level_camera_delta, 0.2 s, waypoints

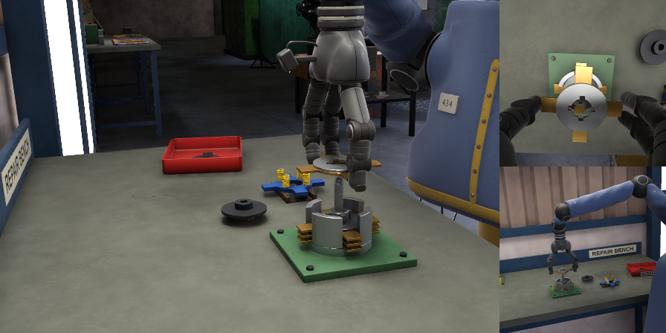R 114 214 781, -1 100 1, -22 -1 98, 110, tips 0 -69 177, 15 64 178, -15 64 178. Base. Camera 347, -1 27 96, 100 4 0

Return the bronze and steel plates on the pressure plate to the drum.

R500525496499499500485t500509501i500493500m500493500 B500500500
